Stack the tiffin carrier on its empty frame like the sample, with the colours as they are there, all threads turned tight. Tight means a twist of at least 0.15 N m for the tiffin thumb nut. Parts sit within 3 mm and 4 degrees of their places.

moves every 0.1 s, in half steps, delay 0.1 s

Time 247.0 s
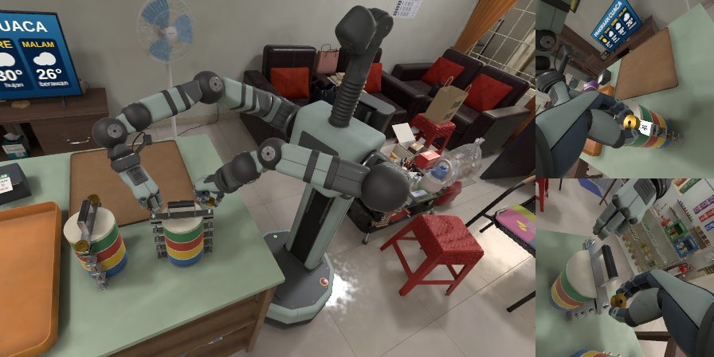C541 R443640368500600500577500436019t513523604i520555605m505554605r491536547e468588440 L479640377500600500593500462019t513477605i520445605m506446605r492464548e567579344

R503514503 L506516500t502491498r500500499
R503512500 L503514500t502491498
R504510499 L500510500
R506508497t502508498 L499506501m500503500
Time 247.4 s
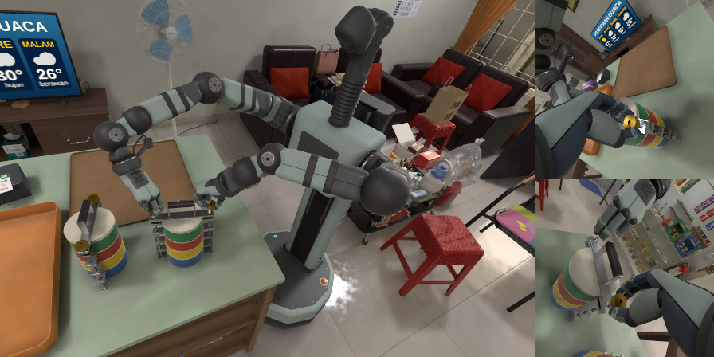C541 R443643368500600500577500436019t513523604i520555605m505554605r491536547e467589440 L480644377500600500593500462018t513477604i520445605m505446605r492464547e567581343

R506504497 L499504501t501491498
R504502499 L499502499
R503502500 L501502499t501492498i499506498m500502499
R503502500 L503502500t501493498m500501499
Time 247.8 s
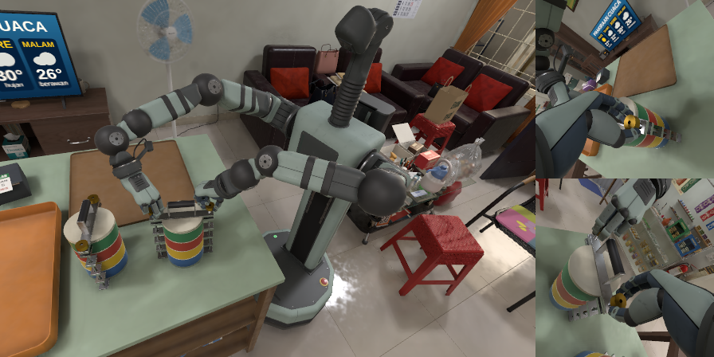C541 R443645367500600500577500436019t514523604i520555605m505554605r491536547e467590439 L479645376500600500593500462018t513477605i520445605m505446606r492464547e566582343

R504502501 L503502500t501494499i499505499r500500501
R504502501 L504504501
R503500503 Lt501490498i499506499m500502500
Lt501491498
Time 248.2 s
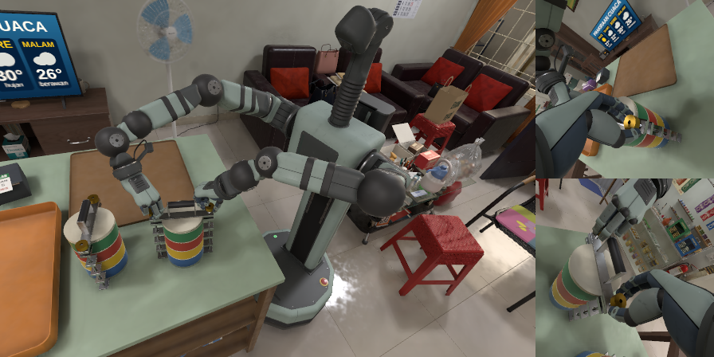C541 R443645367500600500577500436019t514523604i520555605m505554605r491536547e467590439 L479646377500600500593500462019t513477605i520445605m505446605r492464548e566582343

Lt501493498
Lt500495498i499506498m500502499
Rt500507498 Lt500496499i500505499m500501499r500500501
Lt500497499i500504499r500501502
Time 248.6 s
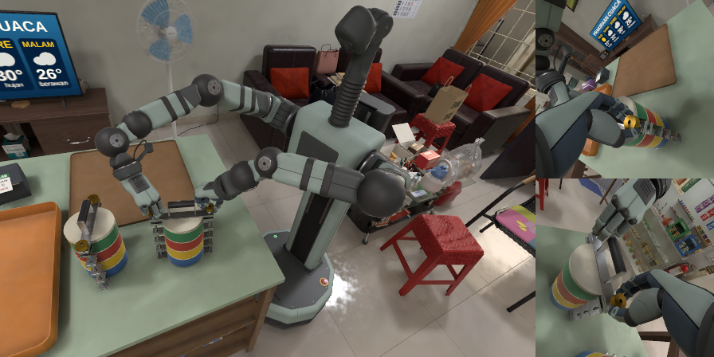C541 R443646367500600500577500436019t514523604i520555605m505554605r491536547e467590439 L479646377500600500593500462019t513477604i520445606m505446606r492464548e566582343

Lt501493499i500505499m500502500
Rt500509498 Lt501492498m500503499
Rt500510498i499494498m500496498 Li499506498r500500499
Ri499493498 Lt501493499
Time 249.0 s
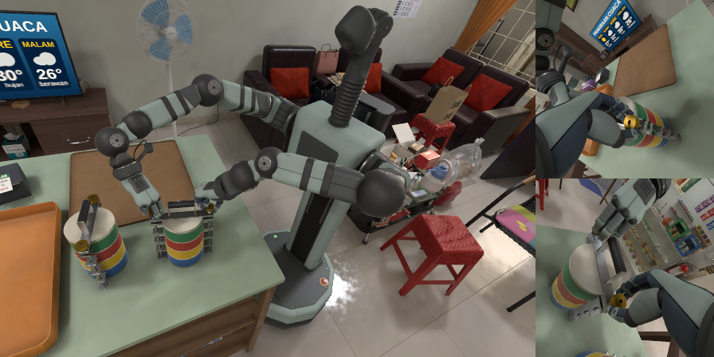C541 R443645367500600500577500436019t513523604i520555605m505554605r491536547e467590439 L479646377500600500593500462019t513477604i520445606m505446606r492465550e566582343

R504500501t501510498 L503500500500508500500t501495499m500502499
R504504501501500501500i499494499 L503502500500522500500t501493499
R504506501 L503504500500524500500t501494499i499505499
R504506501 L504506499500514500500
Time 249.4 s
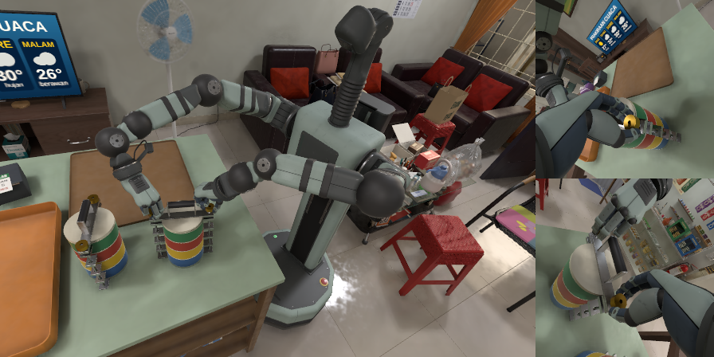C541 R443646367500600501577501436018t513523604i520555605m505554605r491536547e467590439 L479647377500600500588500453018t513477605i520445605m505446605r492465548e565583343

R504504501500510500500t501508498i499495498m500497499 L504504499500514500500
R504500501499532501500t501507498 L503502500500532500500t501495499i499505499m500501500
R504500501499558501500i499496499m500498500 L503500500500556500500t501496499r500500501
R504500501500582500500t502509498m500497499r500500501 L503500500500582500500t501497499i499505499
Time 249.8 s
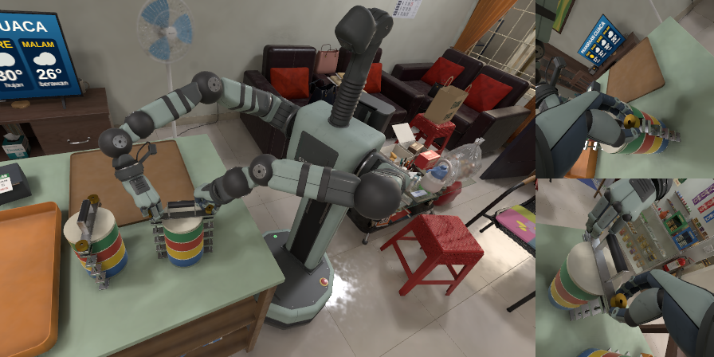C541 R443647367500600500569500428019t512523604i519554605m505554605r491536547e467587442 L479648376500600500580500440019t513476605i520444606m505446605r492465548e564584343

R506500503501598501500t502511498i499495499m500496499 L503500500500598500500t500497499i500504499r500500502
R506502503501604501500 L504500499500604503500t500498499
R504502501499594501500r500500499e513472521 L504500499500596503500t499496499i500505499
R506500500499574501500t503508498 L504500499500574500500t499494498i499507498m500502499
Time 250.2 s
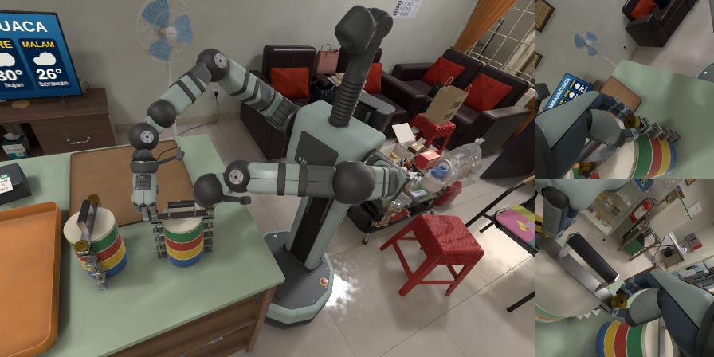C541 R443647367500600501506501400018t512523604i519555605m505554605r491536548e470576453 L478648376500600500523500403019t514476604i520444606m505446605r492465550e553585353

R506500500501548501500t503507499i500495499m500496499 L504498499499548499500t500492498m500503499r500500499
R506502500501522501500t503506499i500496499m500496499 L506498497500522500500i499507498r500500498
Rt503505499m500497499r500500501 Lt500492498i499508498m500504499
Rt503504499i499497499r500500502 Lr500499498
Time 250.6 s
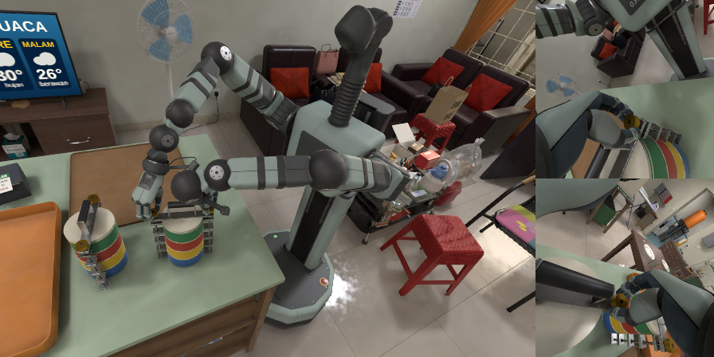C541 R443647368499600500468500405019t512523605i520555606m505555606r491536547e472572454 L479648376500600500483500401018t514476604i520444606m505446605r492465550e544589362

Rt502503499r501499503
R504500499501498499500t501502500i500498500m500499500r500500501 Lt500495499i499505499m500502499
R506496497501500496500t500501500i500499500r500500499 L506498500499498499500t500499500i500501500m500500499r500501501
R506496497501490496500t499500500i501500500m500501500 L506498500499488499500t500501500i500499500m500499500
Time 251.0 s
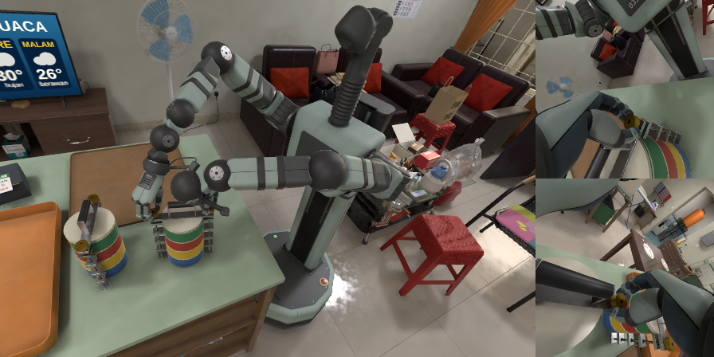C541 R443647368499600500467500405020t512523605i520555606m505555606r491535549e472572454 L479648376500600501483500401018t513476604i520444606m505446605r492464548e544589362

R504496499501468499500t500499500i500501500r500500498 L506498500500466500500m500499500
R504496499500442500500m500501500 L506498500500442500500t500501500i500499500m500499500
R504496499499416499500t500499500i500502500m500501500 L507498501500416500500t500501500i500499500m500499500
R501498499499400499500t500496500i500505500m500505500 L507498501500400500500t501504500i500496500m500496500e570500423
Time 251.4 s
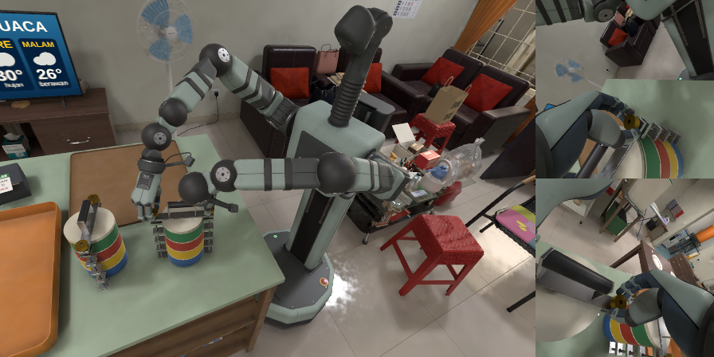C541 R443646367501600501491501400023t512521605i520556606m505556606r491535547e470574454 L479648376501600500508500400022t513478604i520442606m505444605r492465549e549586357

R499498499499396499500t500496500r500499504 L504498501499396501500m500496500
R500500500499406499500t500497499r500499506 L501498499499406501500
R503500503499426499500t500499499i500500499m500501499r500499506 L501498499500426503500t500501500m500498500r500500502
R504498504500452500500t500501500r500499505 L501498501501452501500t499500500m500499500r500501504
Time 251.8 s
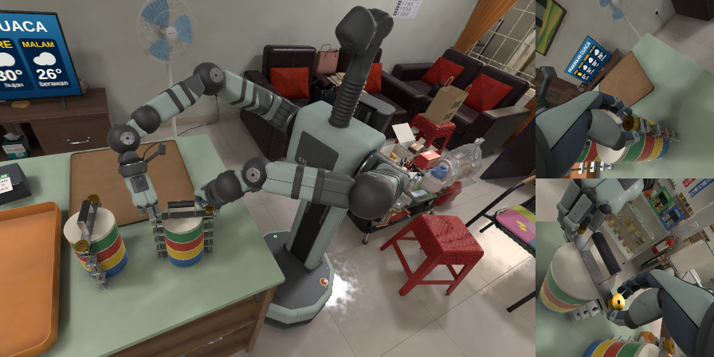C541 R443646367501600501561500421031t512517605i520561606m505561606r491534550e467586444 L479648376501600500574499432029t514481604i520439606m505440605r492465549e563585343

R504498504500478500500 L503496503500478500500i500501500r500501505
Lt499500500r500501504
hold
Lt500501500
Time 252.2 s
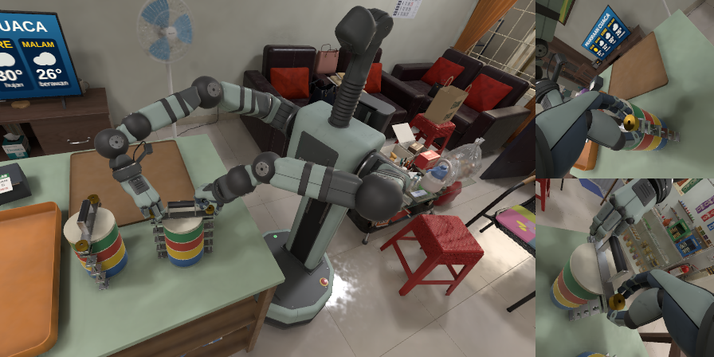C541 R443646367501600500577500437030t512518605i520560605m505561605r491533555e467591438 L480647376500600500587499450029t513481604i520439606m505439605r492466554e565584342

Lr500500501
hold
R504498499 L503502500
hold
hold
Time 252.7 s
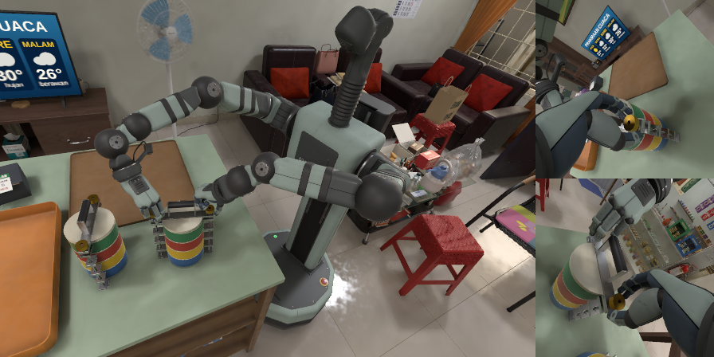C541 R443646367501600501577500436030t512518605i520560605m505561605r491533555e467592438 L479648376500600500587499450030t513482604i520440606m505439605r492466555e565584342

hold
R504496504t500504500i500498501m500498501 L501498501501498501500t500497500i500505500m500503500
R503494506500498503500t500506500i500496501m500496501 L501496501t500495500i500506500m500505500
Ri500496500m500495500 L504496501m500505500
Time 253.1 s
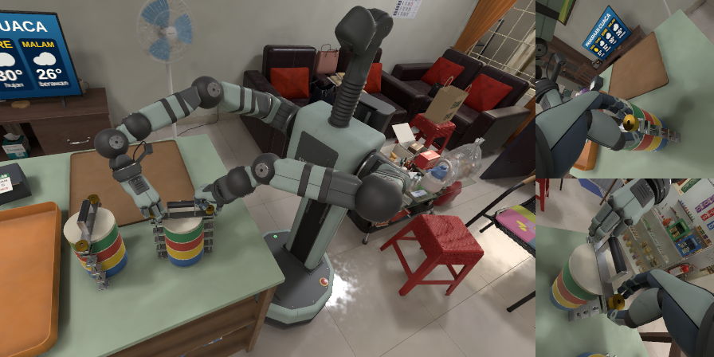C541 R443646367500600501577500437026t512521605i520559606m505559606r491533555e467591438 L479648376500600500587500451025t513480604i520443606m505442605r492466555e565584342

R503498503500502500500t500503499i500499499m500499499 Lt500499500m500501500
R504500501500502500500t501508498i499497499m500497499r500501499 Lt500495499i499505499m500502499r500500499
R504498501500502500500t501509498m500498499r500500497 L503498500500504500500t501493498i499506498m500503498r500500497
R504498501500520500500t501507498 L503498500500522500500t500497499i499504499m500502499
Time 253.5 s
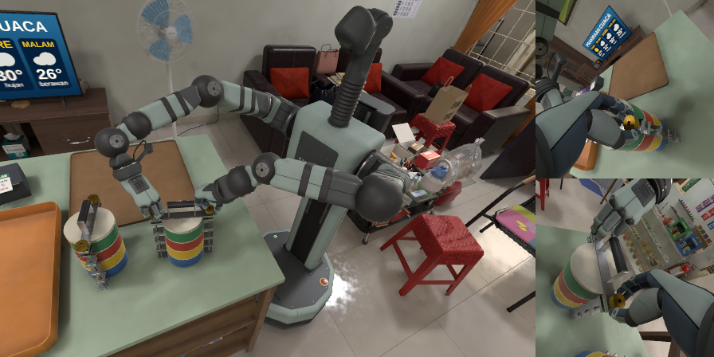C541 R443646368500600501577500436021t512523604i520557605m505556605r491534554e467591439 L479648377500600500587500450020t513477604i520445606m505444605r492466554e565584342

R506498500499546501500t501507498i500497499r500500498 L503498500500546500500t500497499
R506498500500574503500t501509498i500496499m500498499r500500498 L501498499499574501500t500494499i499504499m500502500r500500498
R506498500501596501500t501510497m500497499r500500498 L501500499499596501500t500493498i499505498m500502499r500500498
R506498500500606500500t502512497i499496499r500500498e509454552 L500500500501604501500t499492498i499506498m500502499r500500498
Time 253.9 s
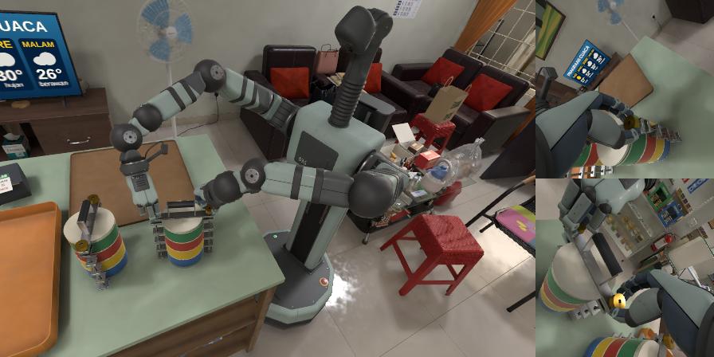C541 R443646368500600501543501410020t511523604i520556605m505556604r491534551e468582447 L479648376500600500558500418019t514477604i520445606m505445605r492466552e562585344

R506498500499602501500t503514496i499495499m500496498r500501498 L499498499501602501500t499491498m500503499r500500498
R506498500500582503500t504515496m500495498r500501498 L500498500499584501500t499489497i499507498r500500498
R504498499501560501500t505514496r500501498 L500498500499560501500t498488497i499508498m500504499r500499498
R504498499500532500500t505514496i499493498m499493498r500501498 L501498499499532501500i499509498m500505499
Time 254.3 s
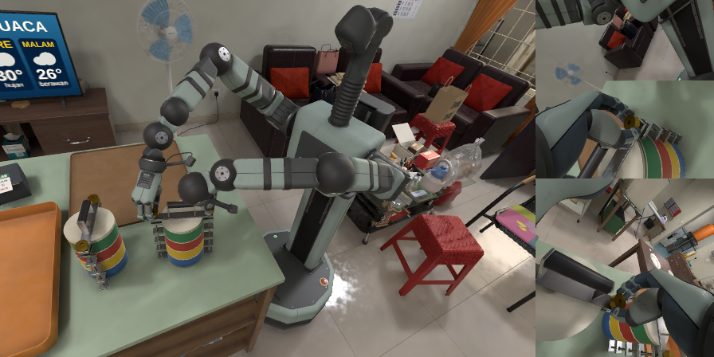C541 R443646368500600501476501403019t511525604i520556605m506556604r491535549e471573455 L479648376500600500493500400019t515476604i520445605m505445605r492466549e547587359

R506498497500510500500 Lr500499499
R504498499500502500500r500501499 Lt497491498i499508498m500505499r500499499
Lt497493498i499507498m500503499
Rt503510498i499495499m500496499 Lt498495499i499505499m500502499
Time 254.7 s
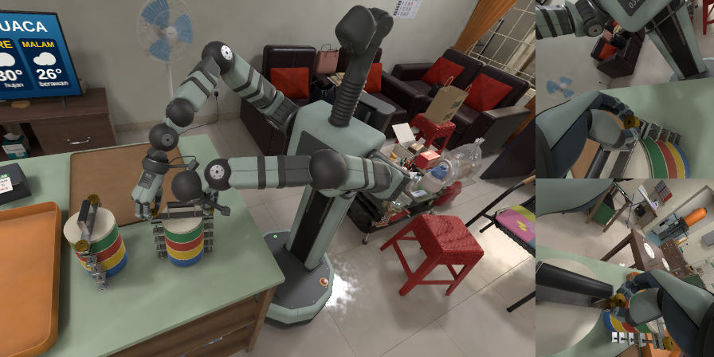C541 R443646368500600500467500406019t512525604i520556605m505556605r491536547e472572454 L479647376500600500483500401018t514476604i520445606m505445605r492465548e544588363

R504498499t501503500i500498500m500499500 L500500500500500500500t500498500i500502500m500501500
R504498499500498500500t500499500i500501500m500501500 L500500500500496500500t501500500i500499500m499500500r500501501
R504498499500480500500 L503500500500476500500m500499500
R503498500500454500500i500501500m500501500 L503500500500452500500t499501500i499499500
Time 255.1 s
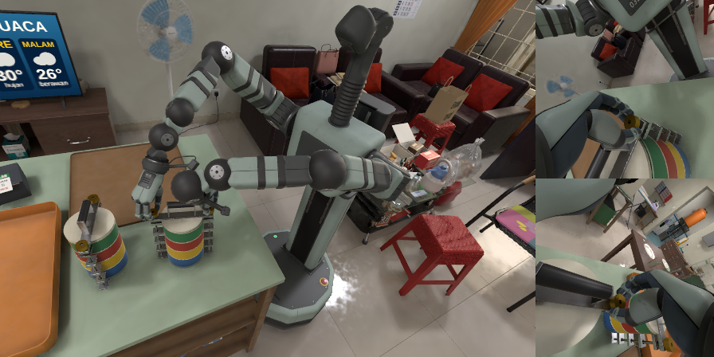C541 R443646368500600500470500405021t511523605i520556605m504557605r491536547e472572454 L479648377500600500486500401021t515477604i521444606m505444605r492465548e544589363

R501498499500426500500t500500499i500502500m500501500 L503500500500426500500m500499500
R500498500500406500500t500498500i500503500m500503500 L506498500500404500500t500503500i500497500m500497500e570496420
R500498500499396499500i500502500m500502500 L508498500500396500500t500504500
R503500500501398499500 L507498499500400500500t501504499
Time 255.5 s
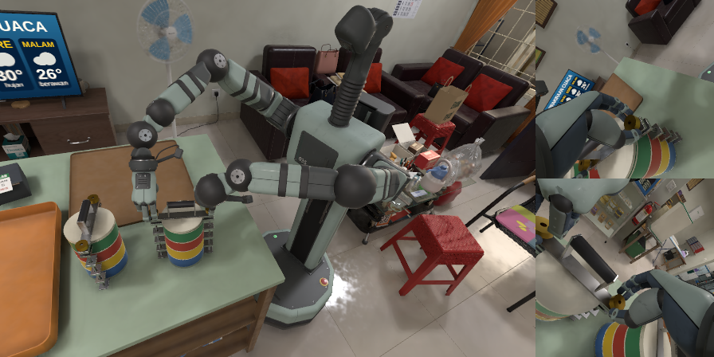C541 R443646368500600500529500404025t512521604i520559605m504559605r491536547e469577452 L479648376500600500546500411025t514480605i520441606m505442605r492466548e555586350

R503500503500418500500t500498500r500499502 L503498500501418501500t500502500i500497500m500499500r500500502
R503498503500440500500 L503498503501440501500t499500500i499499499m500499500r500500504
R503498503500468500500r500499503 L503498503500468500500r500501505
Ri500501500m501501500r500499504 L501498501500490500500r500501504
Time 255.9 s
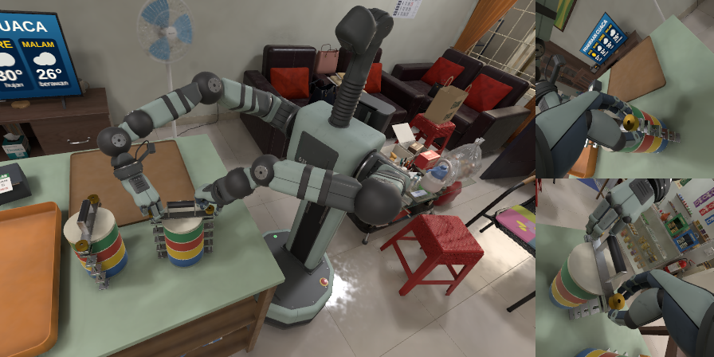C541 R443646367499600500577501436028t512519604i520559605m505559605r491535549e467590439 L479648376500600501586501449030t513482604i520439605m505440605r492466552e565585341

Rr500499505 Lr500500503
Rt501499500r500499504
Rt501502500i500499500m500499500r500500503 Lt499499500i500501500m500502500
R504498504501500499500t501505500i500496500m500496500 Lt499496500i500504500m500505500r500500501
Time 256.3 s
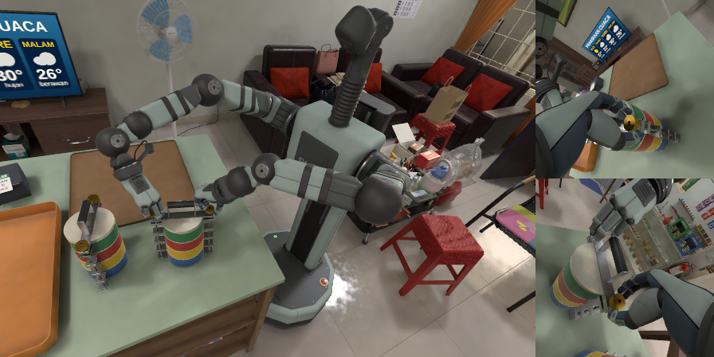C541 R443646367499600500577501436029t512518604i520560605m505560605r491534554e467590439 L479648376500600501587501450029t513482604i520439605m505440605r492466555e565585341

R504498504500498497500 L501500501497498500500t500496500m500505500e494508500
Rt500501500i500498500m500498500 Lt500496500i500504500
R504498501500502500500t500506499i500498500m500498500 L501498501500502500500t500497499i500501500m500502499
R504498501t501513496i499495498m500495498r500500498 Lt501489497i500505499m500505498r500500498
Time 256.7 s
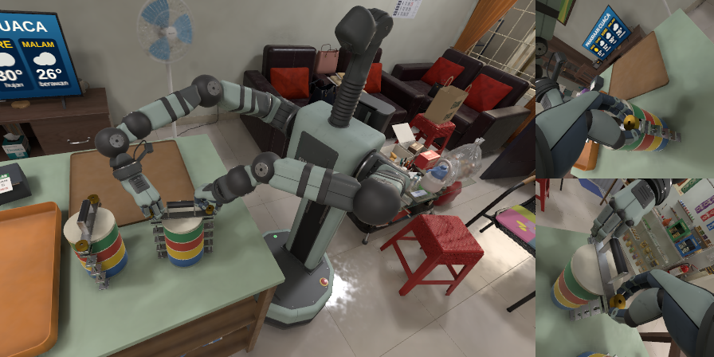C541 R443646368501600500577500436022t513522604i520556605m505557605r491534555e467590439 L479648376500600500587500450021t513478604i520443605m505444605r492466555e565586341

R504498501500502500500t501510498i500497499m500497499 L503500500500502500500t502483495i499508498m500508497
R504498501500520500500t501510497i500497499m500497498r500500498 L503498500500520500500t501486496i499507498r500500497
R504498501501546501500t501511497i499496499m500496498r500500498 L503498500500546500500t501489497i499505498m500505498
R506498500501574501500t502512497i499495499r500500498 L501498501500574500500t500491498i500505499r500500498
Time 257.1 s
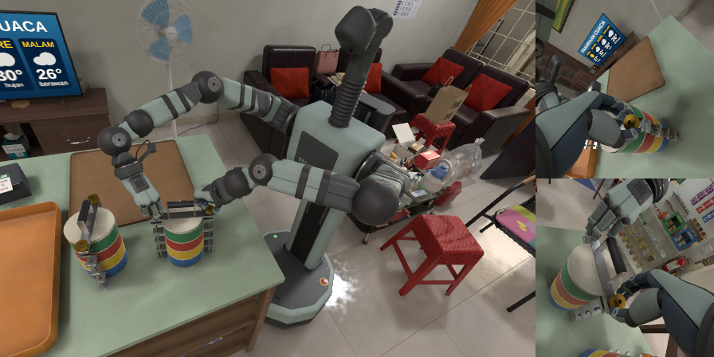C541 R443646368501600501569500427019t512524604i520556605m505556604r491534553e467589441 L479648376500600500580500440018t513476604i520444605m505446605r492466553e564586342

R506498500500596503500t502513497i499494499m499494499r500500498 L501500501500596500500t500492498i500504499m500504499r500500498
R506498500500604503500t503514496r500500498e511454551 L501500501500606500500r500500498
R506498500500602500500t503515495i499494498m500494498r500500498 L503500500500602500500t500491498r500500498
R504500499500582500500r500501498 L503498500500584500500r500500498
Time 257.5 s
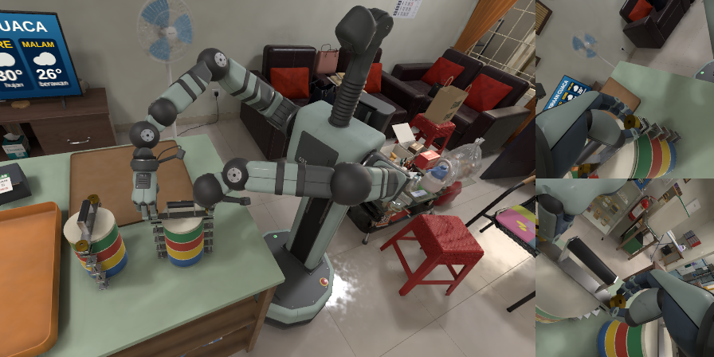C541 R443646368501600500495500400018t512524604i520555605m505555605r491534550e470575455 L479648376500600500512500401018t514476604i520444605m506446605r492466550e549586356

R504498499501560501500t503513496r500501498 L504498499499560501500r500499498
R504498499501532501500 L504500499499532501500t499492498m499503499r500499498
Rt502511497i499494499m499495498r500501498 L504500499500510500500t498495499i499504499
R504498499 Lt498497499i499503499m500502499r500499499
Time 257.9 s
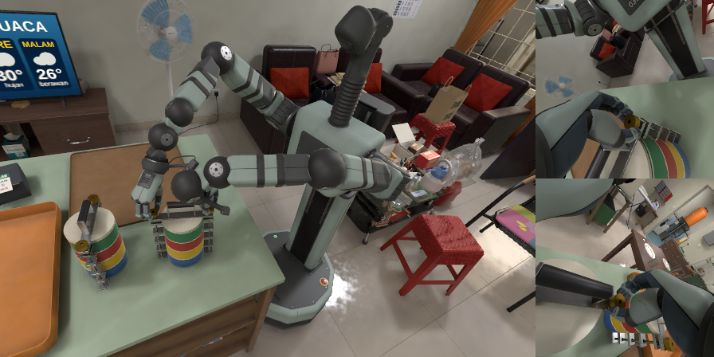C541 R443646368501600500467501406018t512524604i520555605m505555604r491535548e472572454 L479648376500600499482499402018t514476604i520443605m505446605r492465548e544588363

Lt498496499i499504499m500503499
Lt499495499
Lt499493498i500505499m500504498
Rt501506499i500497500m500498500 Lt499497499i500503499m500502499
R504498499500502500500t500501500i501500500m501500500 Lt500501500i499500500m500500501
R504498499500490500500t500499500i500501500m500501500 L506498500500490500500i500499500m500499500
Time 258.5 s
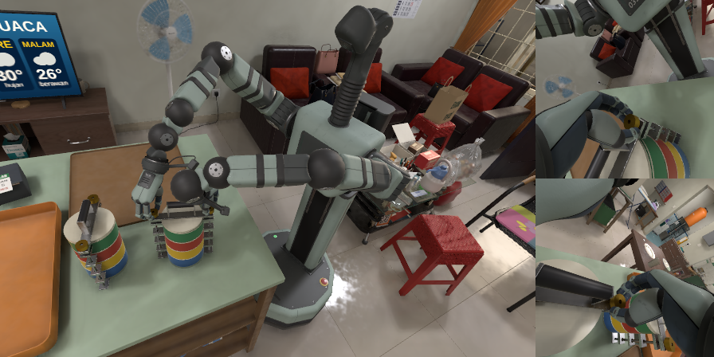C541 R443646368501600500467501406019t512524604i520556605m505556605r491536547e472572454 L479648376500600500483500401019t513476604i520443605m505445605r492464547e543589364

R503500500500468500500 L506498500500468500500t500501500i500499500m500499500
R503500500500442500500t501500500i499501500m500501500 L503500500501440501500t500501500i500499500m500499500
R503498500500414500500t500499500i500502500m500502500 L506500500501414501500t500501500i500498500m500498500
R501498501499398499500t500498500i500503500m500503500 L506498500500400500500t500503500i500497500m500497500
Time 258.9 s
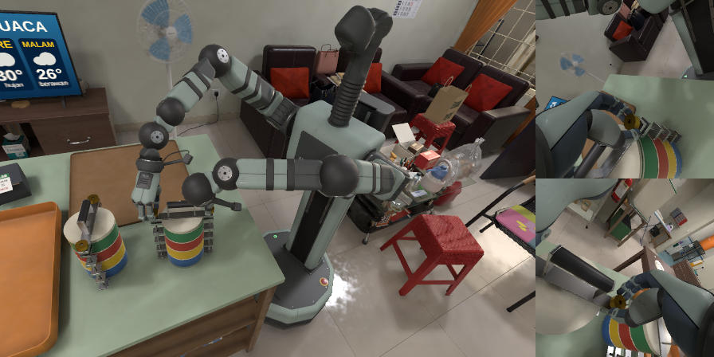C541 R443646368501600501500501400023t512522604i519557605m505557605r491536547e470574454 L478648376500600500517500401022t513478604i520442605m505444605r492464547e549586357

R501498501499396499500i500502500m500502500 L506496500500396500500t501503500i500499500e562514431
R500498503499408499500t499499499 L503496500500406500500m500498500
R503500503500428500500r500500501 L501498499500428500500t500501500m500498500r500501504
R504500504500454500500t500499500i500501500r500499504 L501498501500454503500t499501500
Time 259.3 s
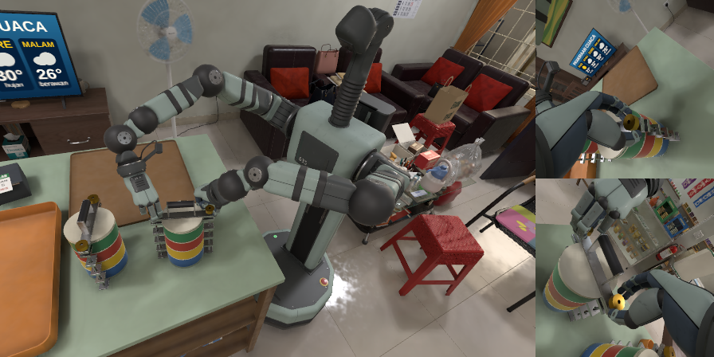C541 R443646367500600500571500430027t512520604i519559605m505559605r491536547e467588441 L479648376501600500581499442028t513481604i520440605m505440605r492465548e564587341

Rm500501500r500499504 Li500499500r500501505
R504498504500496500500t501499501r500499505 L503498503500496500500r500501504
Rr500499504 Lr500501504
Rr500499504
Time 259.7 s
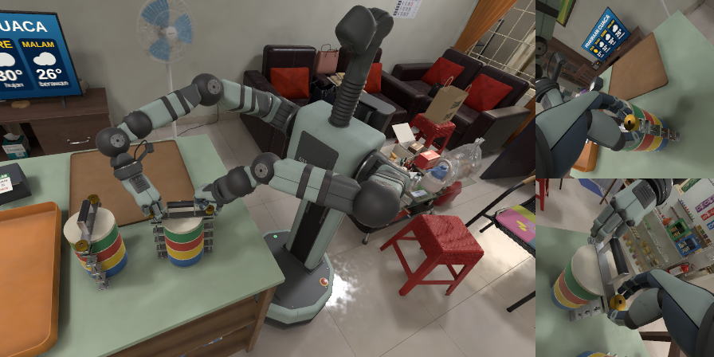C541 R443646368500600500577500436029t512519604i519560605m505560605r491535552e467590439 L479648376500600500586500450029t513482604i520439605m505440605r492466553e565587341

R503500500t500503500i501497500m501498501 Lt500497500i500503500m500504500
Rt500505500i501495500m501496501 L503498503t500496500i500504500m500505500
R504498499m500496500 Lt500496500i500504500m500505500
Rt500504499i500498500m500498499 Lt500499500i500499500m500501500
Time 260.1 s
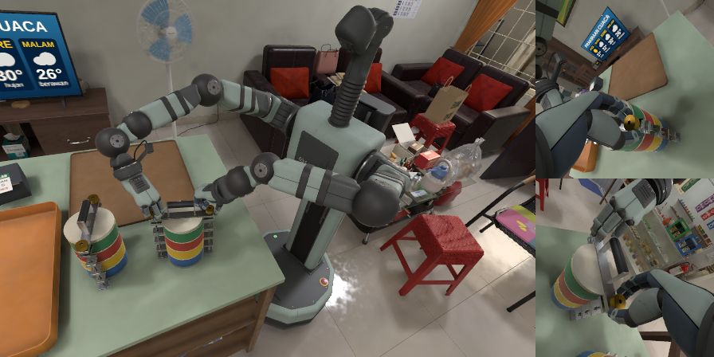C541 R443646368500600501577500436022t513522605i520556605m505557606r491534555e467590439 L479648377500600500586500450022t513479604i520443605m505444605r492467555e565587341

Rt501511497i499496499m500496498r500500498 L504498501t501492498i500503499m500504498r500500499
Ri499496499m500496499 Lt501483495i499508498m500508497r500500498
R504498501499510501500t500508498r500500498 L503498500500510500500t502477492i499511497m500511495r500500497
R504498501499532501500t500509498i499496499m500496499r500500498 L503498500500532500500t502479493
R504498501500560500500r500500498 L503498500500560500500t501487496i499505499m499508497r500500498
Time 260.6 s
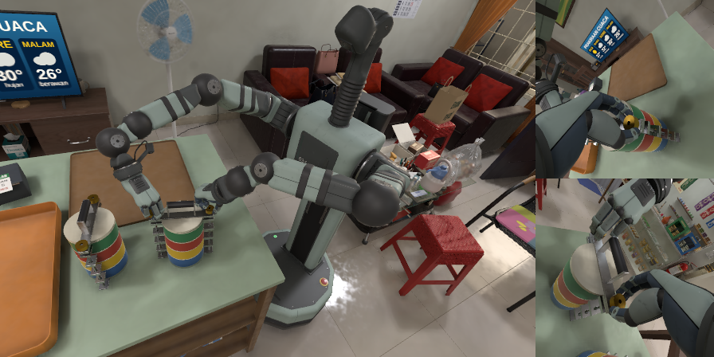C541 R443646368500600500575500434019t513524604i520555605m505556605r491534553e467589440 L479648377500600500585500447018t513476604i520445604m505445605r492467553e565587341

R503498500501584501500r500500498 L501498501500586500500t500489497i499504499m499507498r500500498
R503498500501598501500t501509498i500497499r500500498e509454552 L501498501500600500500t500491497m500506498r500500498
R504498499500604500500m499497499r500500498 L501500501501604501500t499490497r500500498
R503498500499592501500r500501498 L501498501501592501500r500500498
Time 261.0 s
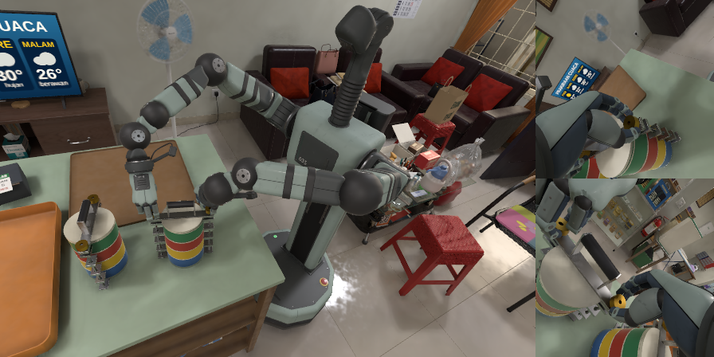C541 R443646368501600501515501401019t512523604i520554605m506555605r491534550e469576454 L479648376501600500530500405018t514476604i519445605m505445605r492466551e552586353

R503498500500570503500t502509498r500501498 L503498500499572501500t499488497r500499498
R504498499500544503500 L503498500499546501500
R503498497500518500500 L503498500500520500500
R503498497500504500500t502507498r500501499 Lt498490497i500504499r500499499
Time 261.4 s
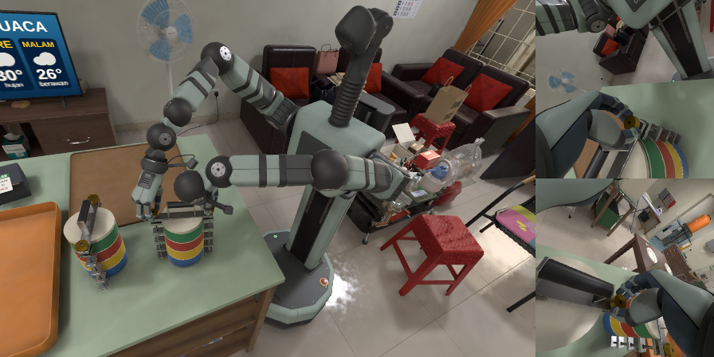C541 R443646368500600500469500405019t512524604i520555605m505556605r491535548e472572454 L479647376500600500484500401018t514476604i520445605m505445605r492466548e544589363

hold
Rt502508498i499498500r500501499 Lt497491497m500505498
Rt501504499i500499500m500498499 Lt499495499i499502500m500503499
R503498500500502500500t500501500i501500500m500501500r500499501 L504498501500500500500t501500500i499500500m500501500
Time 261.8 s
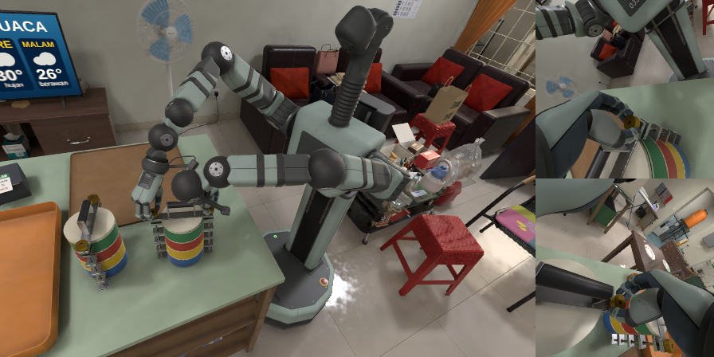C541 R443646368500600500469500405019t512523604i520555605m505556605r491536547e472572454 L479647376500600500483500401018t514476604i520445605m506445605r492465548e543589363

R503498500500490500500t500499500i500501500r500499501 L504498501500488500500t500501500i500499500m500499500
R503498500500468500500m500501500 L503500500500466500500
R503500500500442500500t500499500i500502500m500501500 L504500499500440500500i500499500m500499500
R503500500500416500500t500499500m500502500 L506500500500414500500t500501500i500498500m500499500
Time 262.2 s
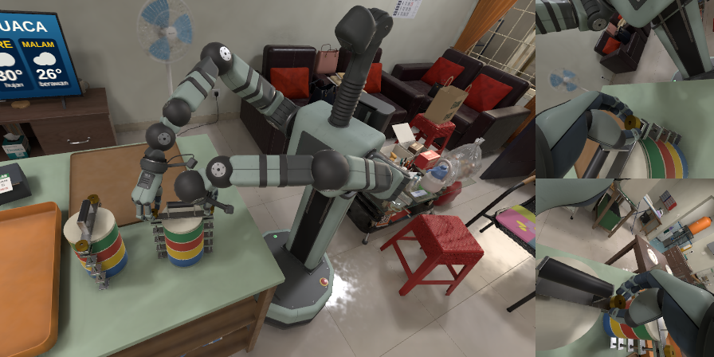C541 R443646368500600500479500402022t512522604i520556605m505557605r491535548e471573454 L479647377500600500495500400022t514478604i520443605m506444605r492465548e546587360

R501498501500400500500t499497500i500503500m500503500 L506498500500400500500t500503500i500497500m500497500e570512414
R501498501500396500500 L506498500500396500500
R503500503500408500500t500498500i500502500r500499502 L504498499500408500500i500499500
R504500504500430497500i500502500r500499504 L503496500501428501500m500498500r500501504
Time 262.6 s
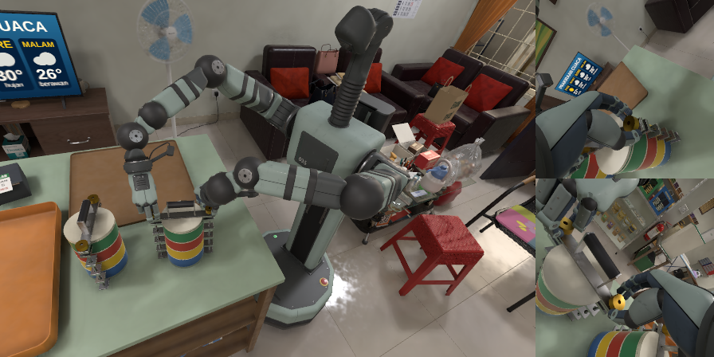C541 R443646367500600500548500412027t512519604i520558605m505559605r491535548e468582448 L479648377501600500562499422027t514481604i520441605m506441605r492465548e560588344

R504498504500456497500r500499505 L501498501500454503500t499501500
R503498503500482500500r500500505 L501498501r500501505
R503498503 L501498501500496500500i500499500r500501504
hold
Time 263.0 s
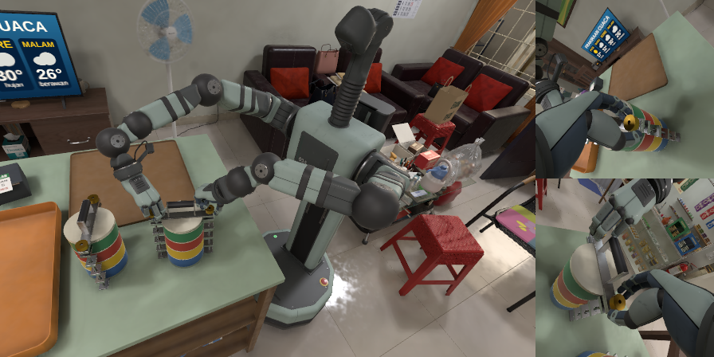C541 R443646368500600500577500436029t512518604i520560605m505560605r491534554e467590439 L479647376500600500586500449029t513482604i520441605m506440605r492466552e565588340

Rm501501500 Lr500500502
Rt501504500i500497500m501497500r500500501 Lt499497500i500503500m500504500
R504498501500500500500t501505500i500496500m500496500 L501500501t500496500i500504500m500505500
Ri500496500m500496500 Lt500496500m500505500
Rt500503499i499499500m500499500 Lt500499500i499500500m499501500
